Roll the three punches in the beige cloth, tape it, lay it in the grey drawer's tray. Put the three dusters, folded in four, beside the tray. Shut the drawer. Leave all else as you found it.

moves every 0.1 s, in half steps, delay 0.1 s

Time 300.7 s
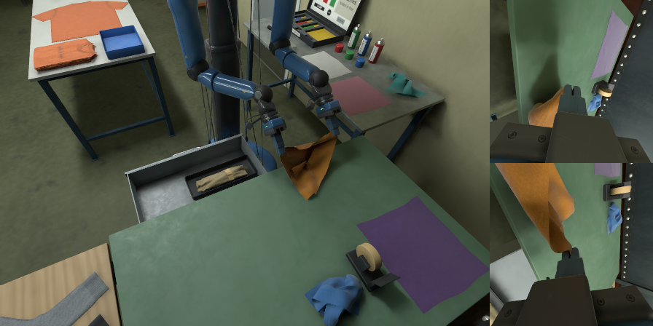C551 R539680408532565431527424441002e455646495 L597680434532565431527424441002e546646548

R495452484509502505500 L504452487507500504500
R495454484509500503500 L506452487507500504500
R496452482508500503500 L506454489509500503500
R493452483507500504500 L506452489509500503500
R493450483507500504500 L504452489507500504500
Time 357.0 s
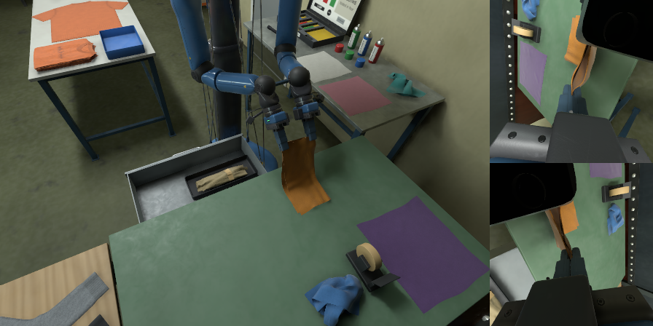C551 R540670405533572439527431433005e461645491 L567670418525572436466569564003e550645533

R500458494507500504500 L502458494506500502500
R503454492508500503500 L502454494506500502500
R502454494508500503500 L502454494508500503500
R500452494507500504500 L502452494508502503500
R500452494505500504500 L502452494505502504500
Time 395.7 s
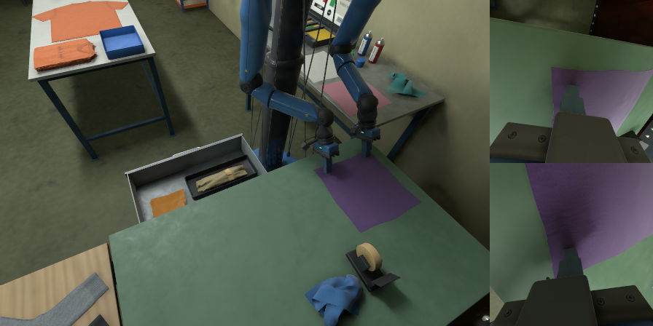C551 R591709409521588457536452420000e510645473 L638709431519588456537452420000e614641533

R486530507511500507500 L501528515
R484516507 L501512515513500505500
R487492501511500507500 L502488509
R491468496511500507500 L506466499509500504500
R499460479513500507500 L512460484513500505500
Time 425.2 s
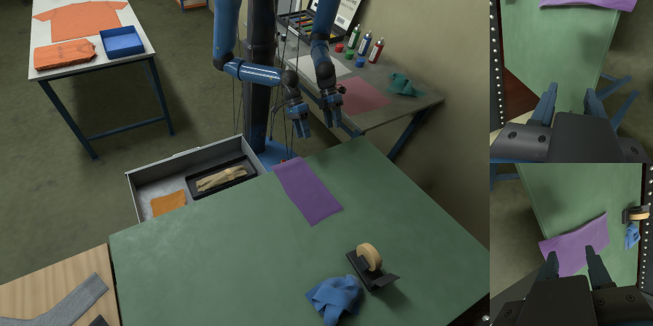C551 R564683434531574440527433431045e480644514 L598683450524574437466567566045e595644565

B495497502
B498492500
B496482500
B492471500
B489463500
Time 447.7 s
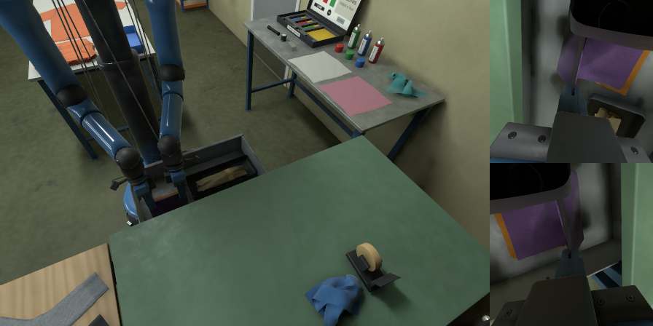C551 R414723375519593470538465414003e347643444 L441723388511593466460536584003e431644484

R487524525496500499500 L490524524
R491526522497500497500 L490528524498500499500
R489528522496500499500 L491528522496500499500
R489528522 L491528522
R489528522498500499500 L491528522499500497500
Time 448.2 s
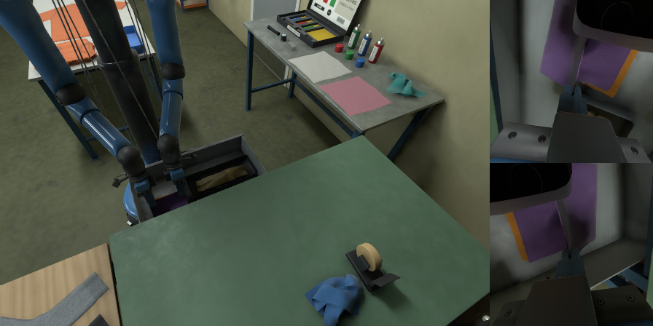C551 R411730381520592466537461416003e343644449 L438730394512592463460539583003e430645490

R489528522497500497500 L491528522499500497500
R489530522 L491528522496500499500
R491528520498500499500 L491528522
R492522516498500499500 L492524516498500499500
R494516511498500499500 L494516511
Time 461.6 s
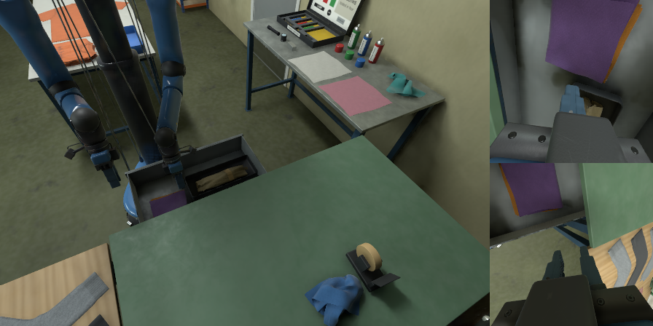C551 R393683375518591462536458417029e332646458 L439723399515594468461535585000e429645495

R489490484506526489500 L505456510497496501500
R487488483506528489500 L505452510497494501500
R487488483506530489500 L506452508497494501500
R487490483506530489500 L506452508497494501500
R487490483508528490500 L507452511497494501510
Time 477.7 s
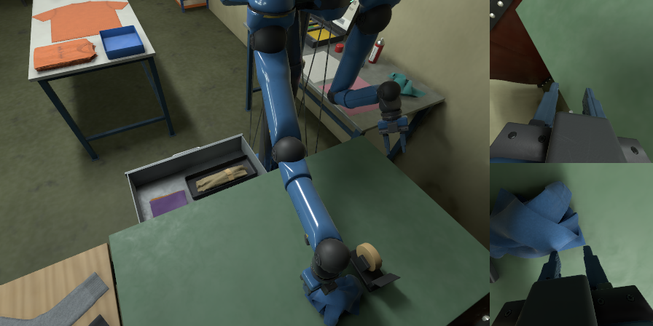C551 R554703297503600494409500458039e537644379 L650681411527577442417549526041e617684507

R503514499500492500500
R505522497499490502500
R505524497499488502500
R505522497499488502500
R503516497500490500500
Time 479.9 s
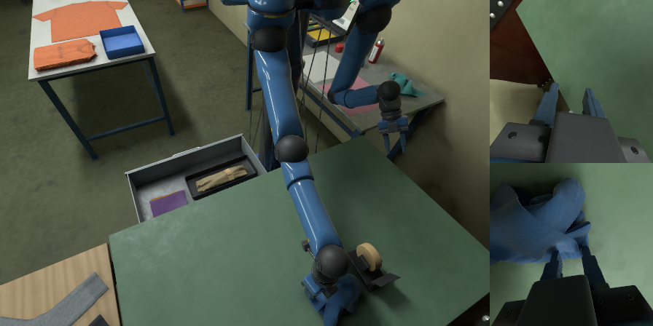C551 R556710296503600494415499448034e538640377 L650681412527577442417549526041e617684507

hold
R497508501501500503494
hold
R497508501500500500496
R497508501500500500500
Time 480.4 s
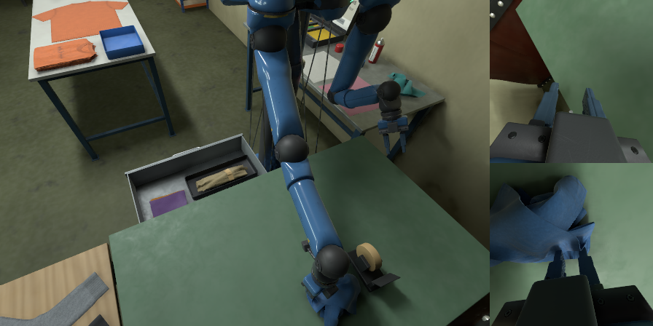C551 R556710296503600494415499447024e538640377 L650681412527577442417549526041e617684507

R498510499499500502494
hold
R497508501502500501495
hold
hold
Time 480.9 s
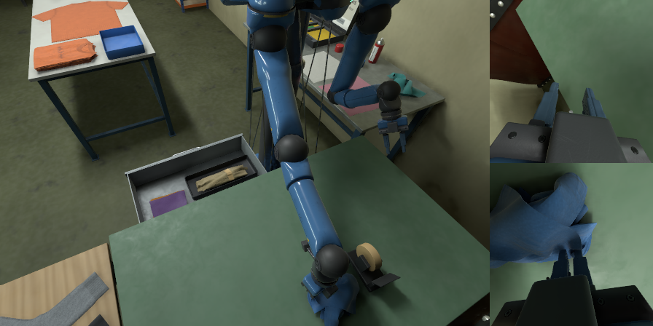C551 R556710296503600494415499447011e538640377 L650680412527577442417549526041e617684507

hold
R497508501499500502494
R497508501499500502494
hold
hold
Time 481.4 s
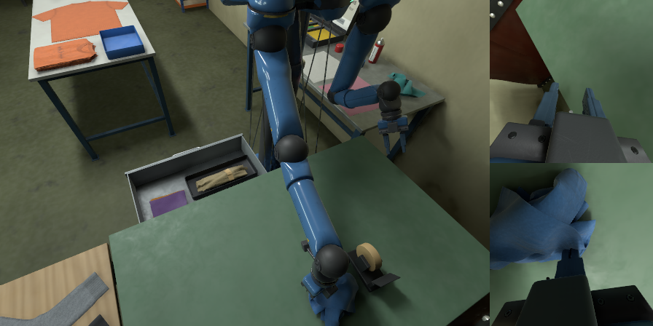C551 R556710296503600494415499447002e538641377 L650681412527577442417549526041e617684507

hold
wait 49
R495496503500500500500
R491492510498502499500
R484480516496502499500
R482470522495500496500
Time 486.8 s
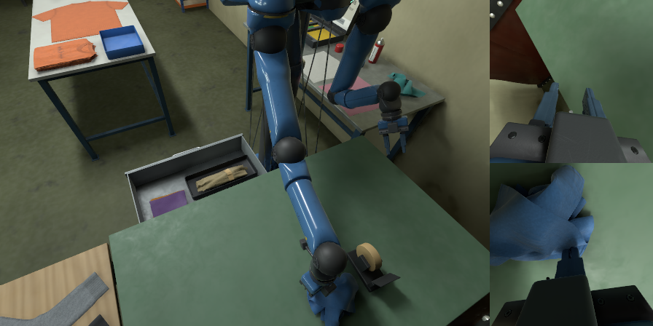C551 R555709298503600493415499448002e537644379 L650681411527577442417549527041e617684507

R481468525493498496500
R479474531492498498500
R479476533492498498500
R481478532492496498500
R481478532492496498500
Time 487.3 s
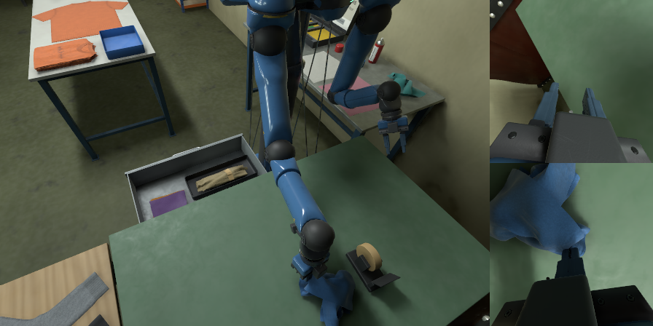C551 R549701305506599486416498446002e533658390 L650681411527577442417549526041e617684507

R481476534492496498500
R481476534493496496500
R481476532491496495500
R486476531491496497500
R491474533492496498500
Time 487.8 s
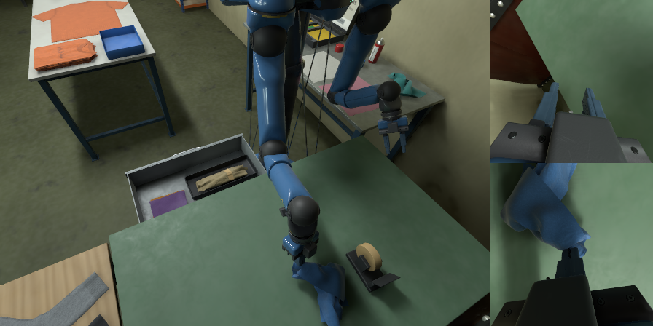C551 R544694314511597477418496443002e529667400 L650681411527577442417549527041e617684507

R493474535492496498500
R493474535490496499500
R491474535491496497500
R491472533491496497500
R493472534491494497500
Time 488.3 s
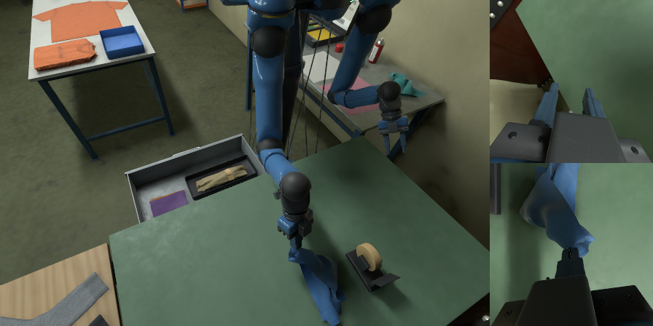C551 R542687324514594469420492441002e527673409 L650681411527577442417549526041e617684507

R493474534492494498500
R493480527494496498500
R496484518494498498500
R499492510
hold
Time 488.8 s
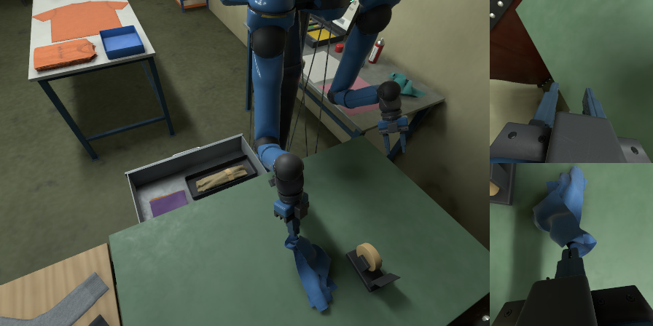C551 R541681331517591463422490438002e525676415 L650681411527577442417549526041e617684507

hold
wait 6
L500498500
R500494500 L500494500e500494500
R500482500e500482500 L500482500e500482500
R500470500e500470500 L500470500e500470500
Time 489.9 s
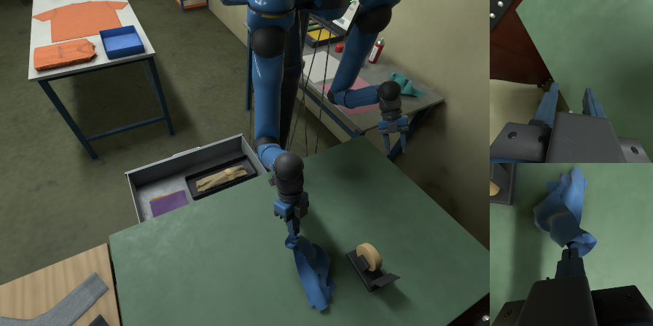C551 R541681331517592464422490438002e525676415 L650680411527577442417549527041e617683507

R499458502e501462498 L500458500e501462498
R499448502e500456494 L500448500e502460492
R500450500e500456494 L500450500e502460494
R500458500e501458498 L500458500e501460498
R500462500e500460500 L499460502e499460502
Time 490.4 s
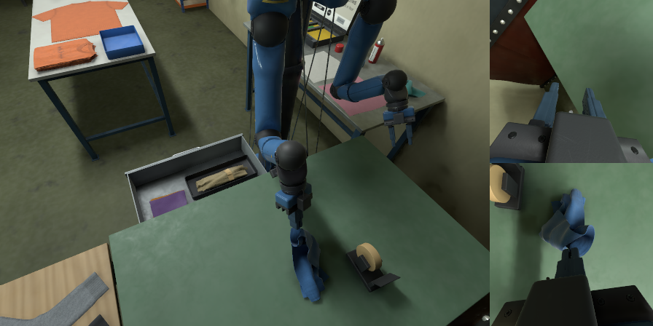C551 R541669331517592463422490439002e525665415 L650668411527577442417549526041e618674505

R500460500e500460500 L499460502e500460500
R500458500e501460498 L500460500e500460500
R499458502e500460500 L500460500e500460500
R499460502e500460500 L500460500e500460500
R500462500e500460500 L500460500e499460502
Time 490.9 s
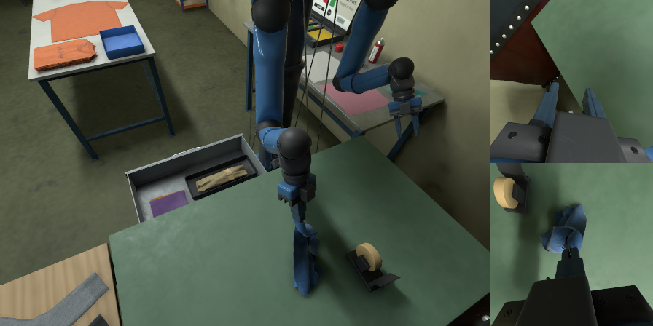C551 R541658331517592463422490439002e525654414 L650657411527577442417549526041e618663505

R500460500e500460500 L500460500e499458502
R500460500e499460502 L500462500e499458504
R500460500e499460502 L499460502e499458502
R500462500e499460502 L499462502e499458504
R499470502e500462506 L500470500e497458509
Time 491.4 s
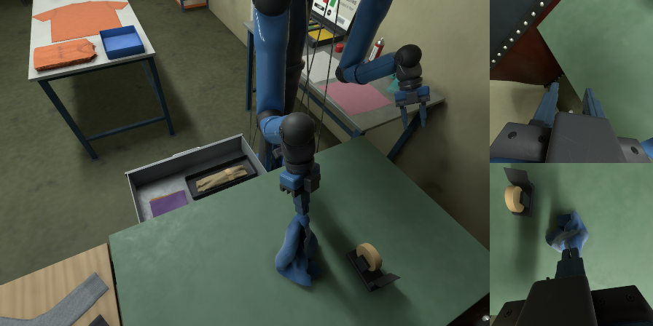C551 R541647331517592464422490438002e525643415 L650646411527577442417549527041e617651505

R499482502e500474506 L500482500e498470508
L500492500
hold
hold
hold
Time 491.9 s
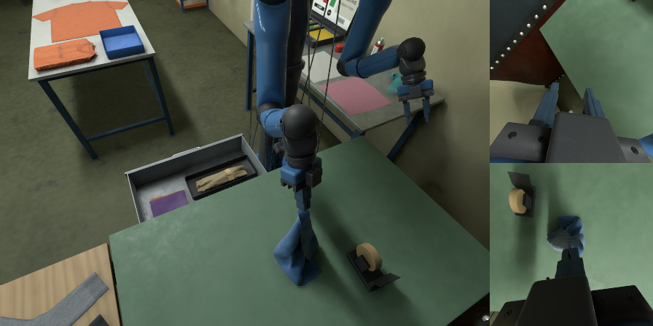C551 R541643331517592464422490438002e525638416 L650642411527577442417549526041e617645507

hold
hold
hold
R500498500
hold
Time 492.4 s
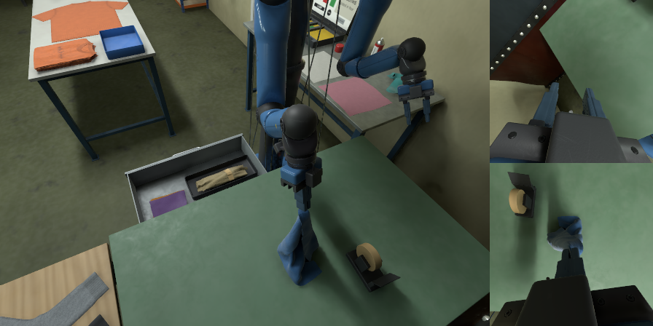C551 R541643331517592464422490438002e525638416 L650642411527577442417549526041e617645507

hold
hold
hold
hold
hold
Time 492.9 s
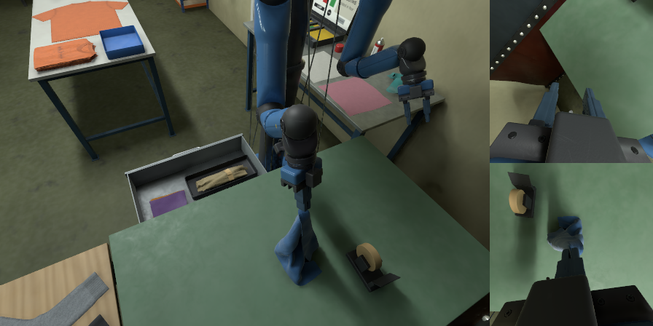C551 R541643331517592464422490438002e525638415 L650642411527577442417549526041e617645507

hold
hold
hold
hold
hold
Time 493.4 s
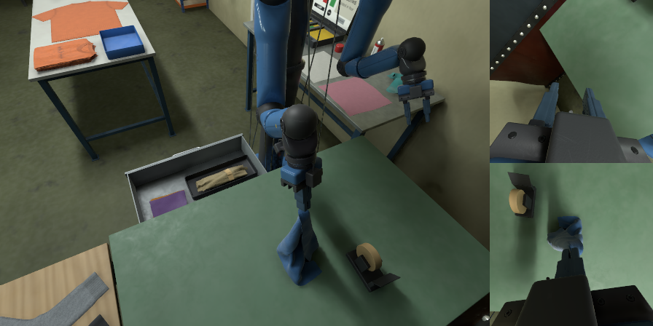C551 R541643331517592464422490438002e525638415 L650642411527577442417549526041e617645507

hold
hold
hold
hold
R506490502496498499500
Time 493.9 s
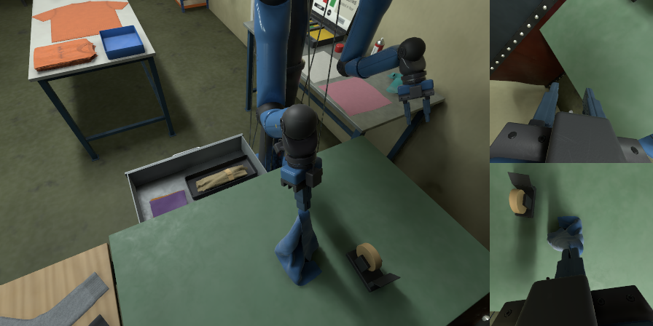C551 R541643331517592464422490438002e525638415 L650642411527577442417549526041e617645507

R513478504491498497500
R523466507485496495500
R528456509481496494500
R531452508478496495500
R531452508477496494500
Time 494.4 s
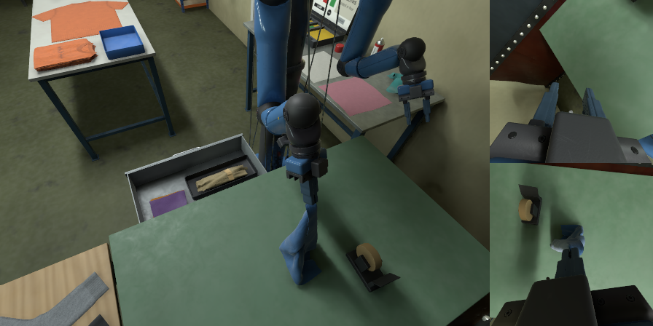C551 R545636332521587455423486438002e526639418 L650642411527577442417549526041e617645507

R531452508477494493500
R531452508479494493500
R532454511479494493500
R534456513479494493500
R534464519482496498500
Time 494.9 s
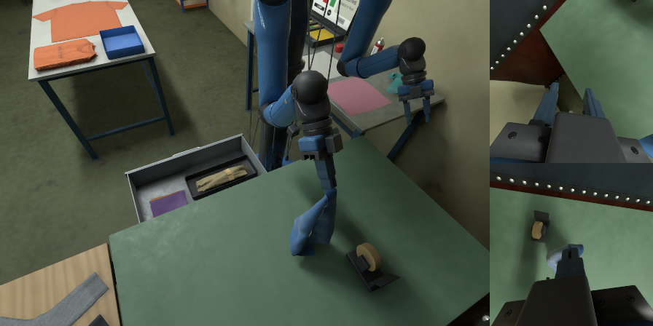C551 R554623334528574439425477438002e528640422 L650642411527577442417549526041e617645507

R537472527485494501500
R539474530485494501500
R539474530485494501500
R539474530485494501500
R539474530485494501500
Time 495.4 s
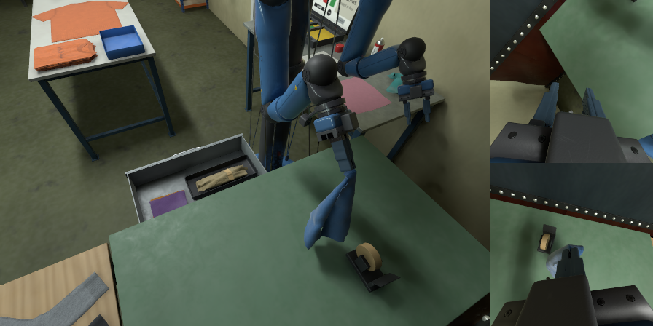C551 R564615341531564430428467439002e530642427 L650642411527577442417549526041e617645507

R539474530485494501500
R539474530484494503500
R539474530484494503500
R539476530485494501500
R539474530485492501500
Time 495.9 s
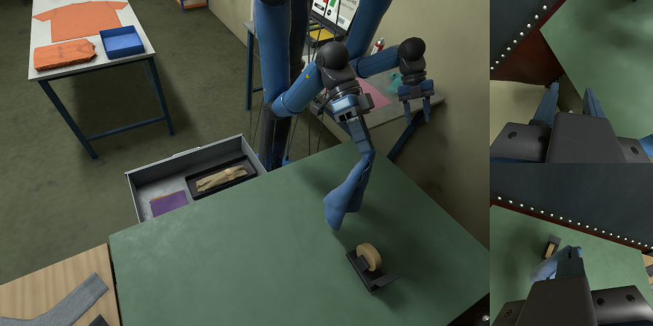C551 R575608349534554423432457440002e533643433 L650642411527577442417549526041e617645507

R537474529485494501500
R531480521487496502500
R523486514491496501500
R513492506
R504498501
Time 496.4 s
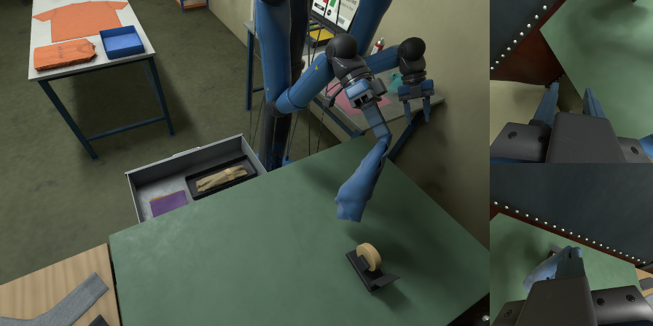C551 R584602356537544418436448443002e535643437 L650642411527577442417549526041e617645507

hold
hold
hold
hold
hold
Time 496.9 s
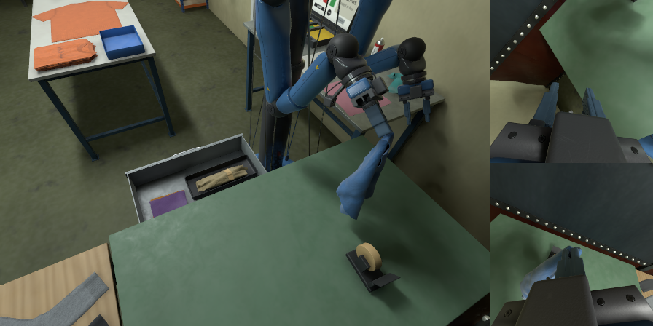C551 R584602356537544418436448443002e535643437 L650642411527577442417549526041e617645507

hold
hold
hold
hold
hold
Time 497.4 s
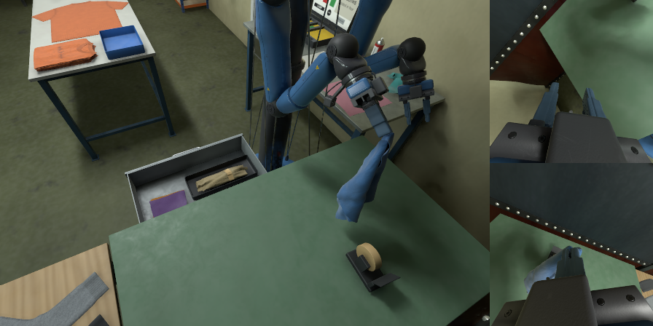C551 R584602356537544418436448443002e535643437 L650642411527577442417549526041e617645507

hold
hold
hold
hold
hold
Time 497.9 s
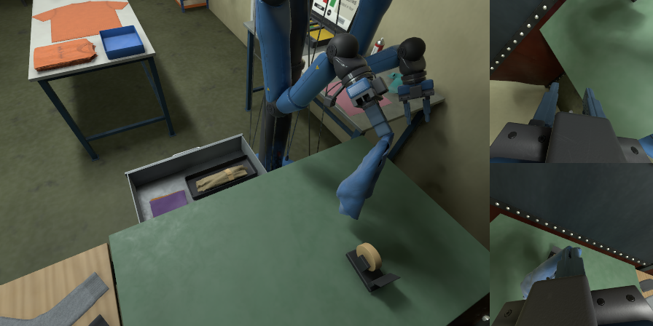C551 R584602356537544418436448443002e535643437 L650642411527577442417549526041e617645507

hold
hold
hold
hold
hold
